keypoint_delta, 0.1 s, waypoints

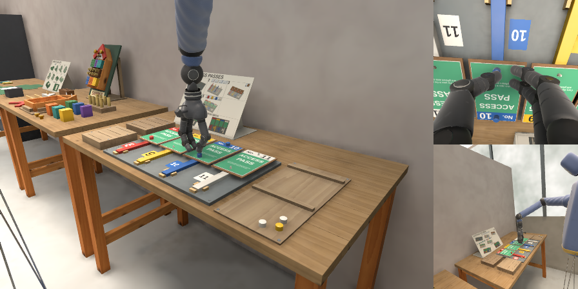R -82 391 1036, 1 100 -1, -73 2 69, 15, tips 0 -20 176, 15 18 178, -15 18 178. Base. Camera 444, 0 35 94, 100 1 0

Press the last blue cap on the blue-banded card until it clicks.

R504493496502501496489500509t500494502i500504500m500504500 B500500500
